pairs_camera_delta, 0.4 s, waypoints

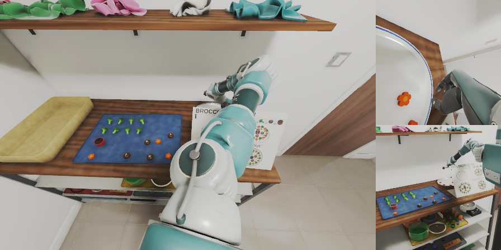R 270 -69 836, 24 86 45, 82 -43 37, 7, tips 15 31 124, 16 63 125, 6 44 74, -10 40 66, -22 39 59. Base. Head -76 48. Camera 641, 0 -67 -75

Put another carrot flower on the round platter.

position x=-26 y=-14 z=-3 rotation rx=+0.0 ry=+0.4 rz=+0.6 grip=+19 thumb thumb_x=+0 thumb_y=-13 thumb_z=+0 index index_x=-1 index_y=+12 index_z=+0 middle middle_x=+0 middle_y=+0 middle_z=+0 ring ring_x=+0 ring_y=+0 ring_z=+0 little little_x=+0 little_y=+0 little_z=+0 | base forward=+0 left=+0 turn_left=+0.0
